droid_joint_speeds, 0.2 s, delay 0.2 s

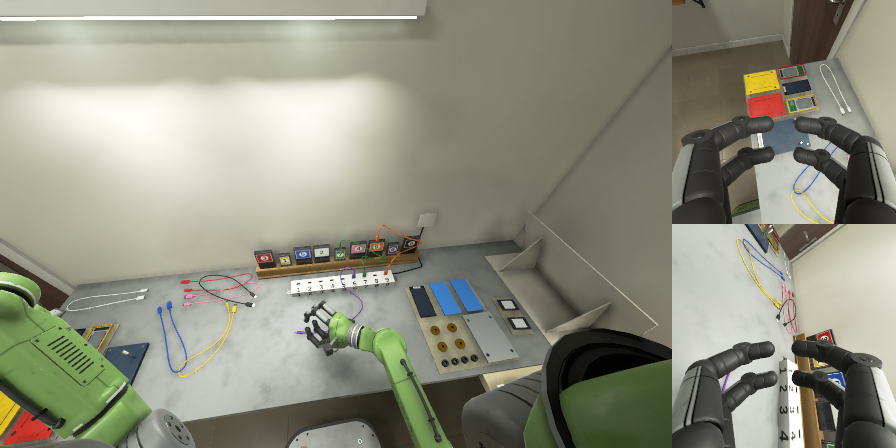R joints -8 -43 35 95 83 -60 -34, 413 29 119, 52 79 -33, 55 -1 84, 16, tips 18 -16 131, 18 16 131, -18 16 131, -18 -15 131. L joints 44 -23 80 79 118 123 -112, 362 588 329, 17 62 -77, 96 -27 0, 20, tips 19 18 131, 18 -18 131, -18 -18 130, -18 18 130. Torso joints 810. Base. Camera 113 -11 811, 71 -11 -69, -15 -99 0

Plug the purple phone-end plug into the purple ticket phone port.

[-0.60, -0.15, -0.04, -0.04, -0.01, 1.34, 0.39, 0.87, 0.000, 0.000, 0.000, 0.000, 0.000, 0.000, 0.000, 0.000, 0.000, 0.000, 0.000, 0.000, 0.00, 0.00, 0.00, 0.00, 0.00, 0.00, 0.00, 0.84, 0.000, 0.000, 0.000, 0.000, 0.000, 0.000, 0.000, 0.000, 0.000, 0.000, 0.000, 0.000, 0.000, 0.000, 0.000, 0.00]
